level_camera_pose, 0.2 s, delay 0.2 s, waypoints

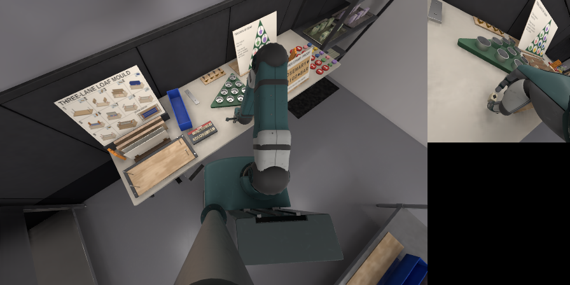R 146 867 529, -11 99 1, 15 0 99, 16, tips 15 25 124, 16 69 125, 6 43 74. Base. Head -3 68. Camera 893, 0 93 37, 100 0 0
R537717382489599501515500599016t500500500i500500500m500500500 B500500500 E500500

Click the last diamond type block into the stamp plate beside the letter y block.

R537717382489599501515500599011t500505500i500495500
